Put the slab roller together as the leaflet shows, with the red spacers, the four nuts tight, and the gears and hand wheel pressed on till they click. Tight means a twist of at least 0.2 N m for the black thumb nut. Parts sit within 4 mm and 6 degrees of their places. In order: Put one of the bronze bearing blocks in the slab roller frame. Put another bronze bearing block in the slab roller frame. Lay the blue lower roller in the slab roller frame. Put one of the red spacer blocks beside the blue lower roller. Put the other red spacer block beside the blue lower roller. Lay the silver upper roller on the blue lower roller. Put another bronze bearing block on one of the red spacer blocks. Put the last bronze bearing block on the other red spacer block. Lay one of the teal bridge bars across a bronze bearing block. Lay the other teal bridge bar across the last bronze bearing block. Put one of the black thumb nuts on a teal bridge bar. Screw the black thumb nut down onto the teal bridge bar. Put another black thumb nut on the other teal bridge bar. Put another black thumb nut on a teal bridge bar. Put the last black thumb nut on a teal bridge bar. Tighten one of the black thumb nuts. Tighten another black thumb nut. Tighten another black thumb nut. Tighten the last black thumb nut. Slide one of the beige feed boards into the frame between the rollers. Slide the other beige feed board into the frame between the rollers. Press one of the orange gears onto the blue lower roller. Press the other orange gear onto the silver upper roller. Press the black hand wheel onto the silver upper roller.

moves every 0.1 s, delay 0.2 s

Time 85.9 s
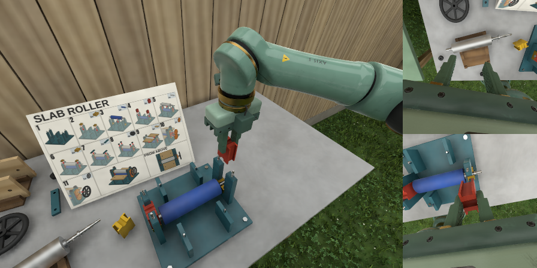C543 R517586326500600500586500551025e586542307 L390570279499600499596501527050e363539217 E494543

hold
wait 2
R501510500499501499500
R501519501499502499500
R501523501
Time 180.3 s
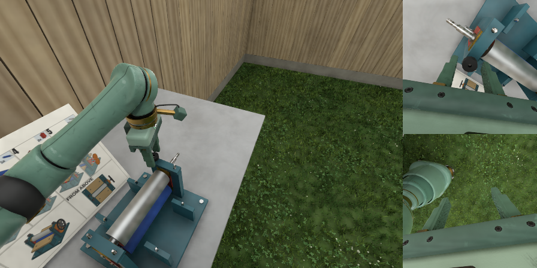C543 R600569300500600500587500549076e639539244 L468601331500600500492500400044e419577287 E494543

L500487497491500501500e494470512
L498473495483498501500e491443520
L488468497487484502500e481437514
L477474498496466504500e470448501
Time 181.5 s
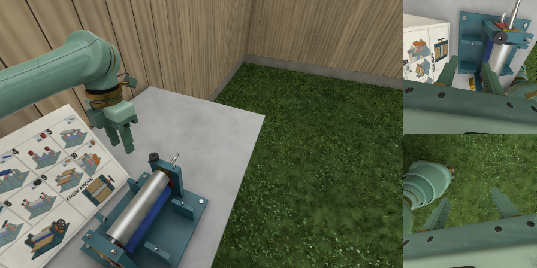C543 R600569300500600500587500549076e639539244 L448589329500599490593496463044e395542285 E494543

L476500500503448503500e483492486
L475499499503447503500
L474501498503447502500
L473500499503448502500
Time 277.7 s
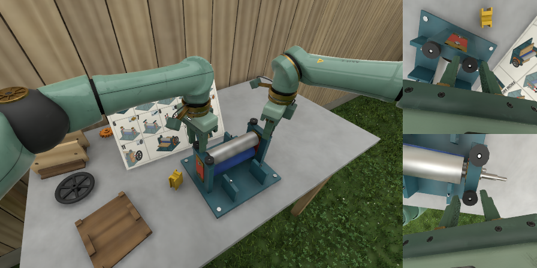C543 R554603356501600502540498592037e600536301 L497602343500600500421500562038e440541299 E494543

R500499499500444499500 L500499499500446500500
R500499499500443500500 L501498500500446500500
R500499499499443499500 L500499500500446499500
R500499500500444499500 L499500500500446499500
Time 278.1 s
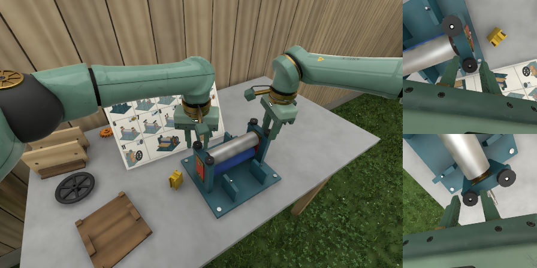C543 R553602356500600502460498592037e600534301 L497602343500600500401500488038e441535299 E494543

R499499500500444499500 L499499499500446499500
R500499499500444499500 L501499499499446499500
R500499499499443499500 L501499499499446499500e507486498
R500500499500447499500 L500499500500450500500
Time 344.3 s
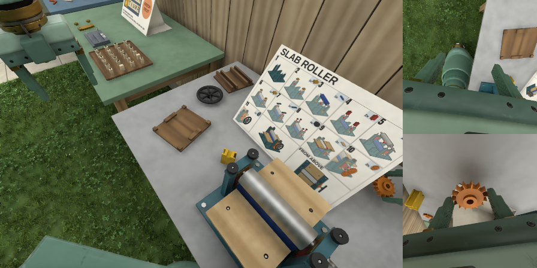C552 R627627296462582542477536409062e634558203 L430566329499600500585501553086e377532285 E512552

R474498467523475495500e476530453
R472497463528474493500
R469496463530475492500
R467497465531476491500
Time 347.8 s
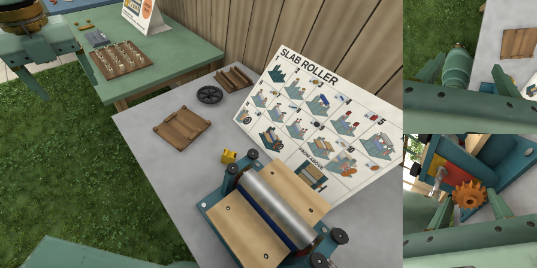C552 R565622249429521567560567544062e579579153 L430566329499600500585501553086e377532285 E512552

R496499504
R496500505
R496500504
R497500504
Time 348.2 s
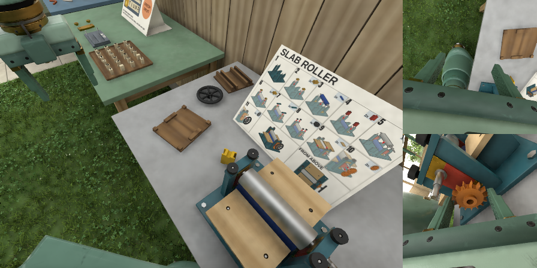C552 R563622251429520567561567543062e579580153 L430566329499600500585501553086e377532285 E512552

R496499504
R496499505
R497500504
hold
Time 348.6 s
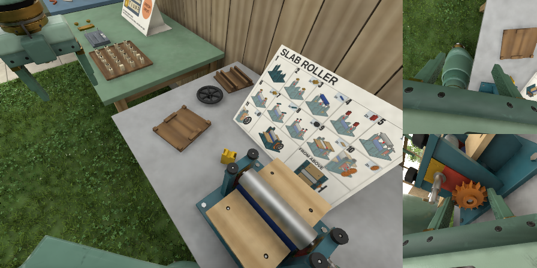C552 R562622253429521567561567543062e579581154 L430566329499600500585501553086e377532285 E512552

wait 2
R498500501
R497500504
R495500506
R495500507
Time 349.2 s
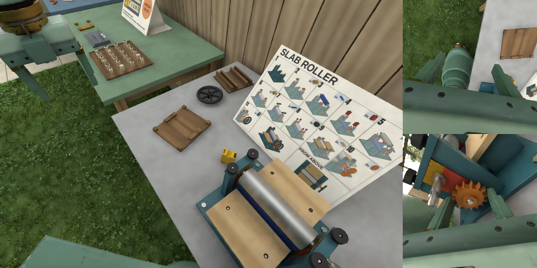C552 R561622254429520567560567544062e579582155 L430566329499600500585501553086e377532286 E512552

R494500507
R494500508
hold
R493500508
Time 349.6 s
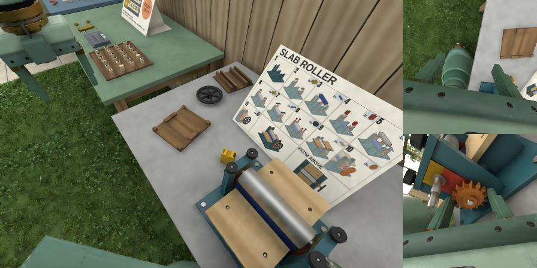C552 R561622254429520567560567544062e579582155 L430566329499600500585501553086e377532286 E512552

hold
hold
R498500503
R497500504
R498500502
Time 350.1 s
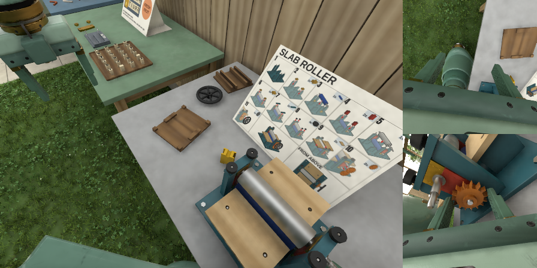C552 R561622254429520567560567544062e579582156 L430566329499600500585501553086e377532286 E512552

R499500500
R501500498
R502500496
R503500496
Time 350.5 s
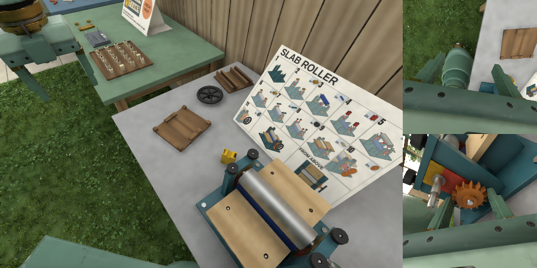C552 R561622253429520567560567544062e580582154 L430566329499600500585501553086e377532285 E512552

hold
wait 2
R500500499500500500500
hold
hold
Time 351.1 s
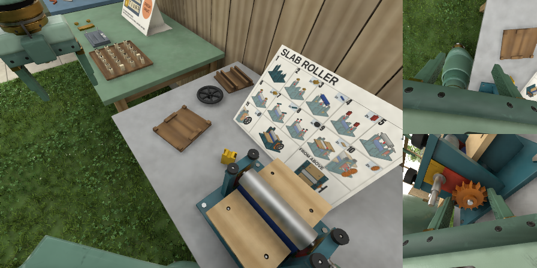C552 R562622253429520567560567544062e580581154 L430566329499600500585501553086e377532285 E512552

hold
R500500500
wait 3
R501500498500500500523 L488504498500496500500
R503500496 L475510496501491500500
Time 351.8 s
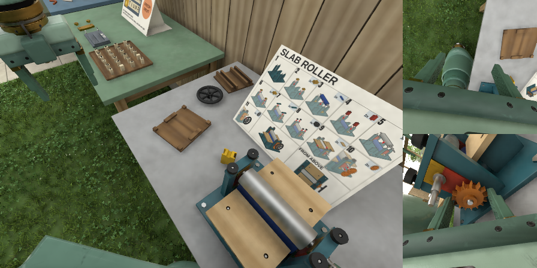C552 R562622253429520567560567544062e580581154 L430566329499600500585501553086e377532285 E512552

R508499488500501500500 L458517494503478499500
R514499480 L446521494504464499500
R521499472 L440522493505454498500
R527497469499500499500 L440522493506449497500
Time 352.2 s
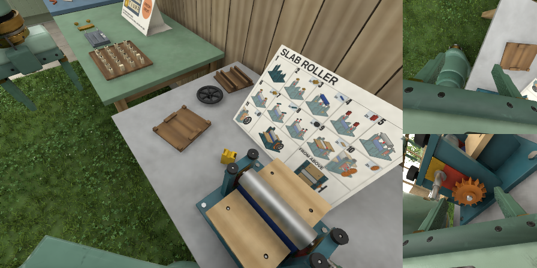C552 R565622248429520568561567543085e580578152 L415573327500600503565498576086e370535272 E512552

R536486475496499495500e504481491 L442522493506447495500
R545475484491499490500e500488494 L444522493505447494500
R549468491486500485500e499494497 L446521494505447493500
R550465495482500481500e505501502 L446521494505447493500e498504467
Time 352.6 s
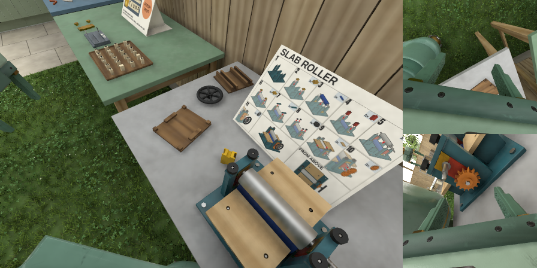C552 R580617238431530566565565540085e581571149 L390582324501599511495489599086e364537251 E512552

R549462500479500478500e518506509 L445520494505447492500e499504471
R547460506477500476500e535507517 L445521494505448490500e500503475
R542458515477501475500e553501526 L442522493505449489500e500502480
R536457522477501475500e569488537 L440524493504451489500e500503486
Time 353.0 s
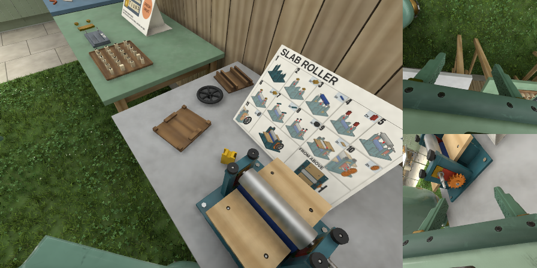C552 R600602238445566551583551523085e588571151 L368591321502598519426489567086e363538239 E512552

R528456530476500475500e579473546 L444522494504459490500e501503494
R521456536477500475500e581458561 L453518495503470493500e500502499
R514457541479500476500e573448573 L467512496502483496500e500502501
R509459543481501479500 L481507498
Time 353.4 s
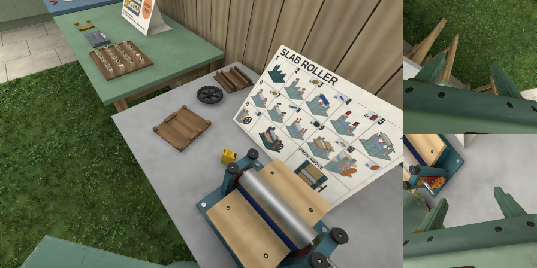C552 R612584249474594524597524510085e619561170 L345600318502597525401499513086e363539236 E512552

R504465539485500484500 L492503500
R501472532490500488500
R502480521495500493500
R503487512
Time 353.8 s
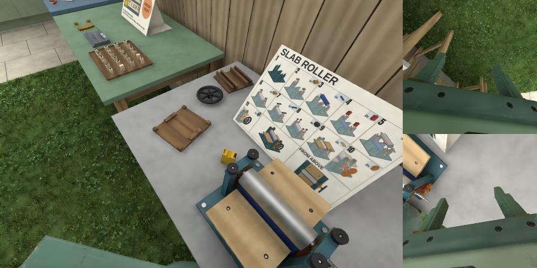C552 R615569265498600502600502506085e636540199 L340602317502597526400500507086e363539236 E512552

R502493505
hold
hold
hold
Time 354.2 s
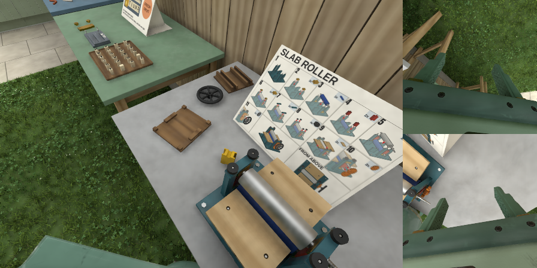C552 R616566268501600500600499506085e637537204 L340602318502597526400500508086e363539236 E512552

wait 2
R501501500
hold
L501499501
hold
L500500500
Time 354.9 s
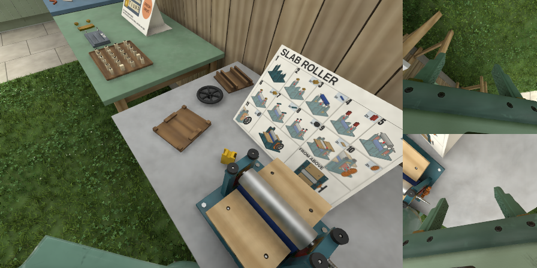C552 R616566268501600500600499506085e637537204 L340602318502597526400500508086e363539236 E512552

B500500499
B501502492
B503505479
B505508463
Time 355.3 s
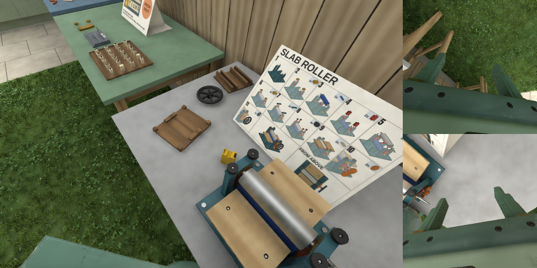C552 R616566268501600500600499506085e637537204 L340602318502597526400500508086e363539236 E512552

B507510449
B508512438
B509514430
B510515425
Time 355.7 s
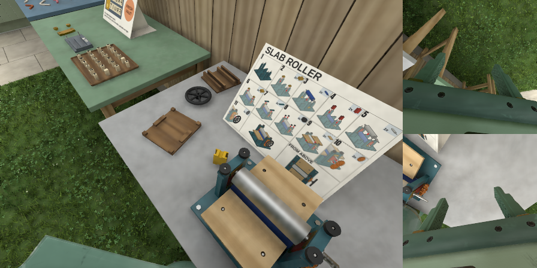C552 R616566268501600500600499506085e636537201 L340602318502597526400500508086e363539240 E512552

B510515425
B510515429
B509513436
R500499499 B507511446
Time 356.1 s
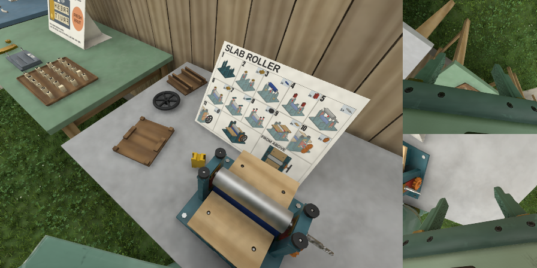C552 R616566268501600500600499506085e636537201 L340602318502597526400500508086e363539240 E512552

B505508459
B503505475
B502503488
B501503488
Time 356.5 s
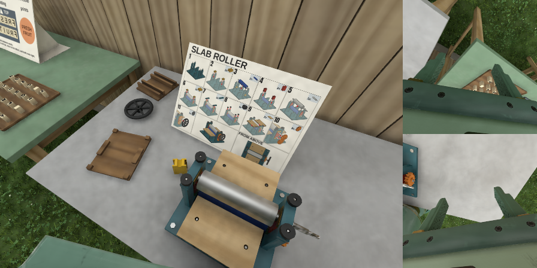C552 R616566268500600500600499506085e637537204 L340602318502597526400500508086e363539236 E512552

B500506477
B500509461
B501513448
B502515437
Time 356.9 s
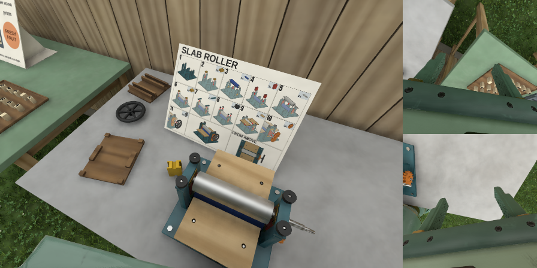C552 R616566268500600500600499506085e637537204 L340602318502597526400500508086e363539236 E512552

B502517429
B502518425
B501518425
B501517429
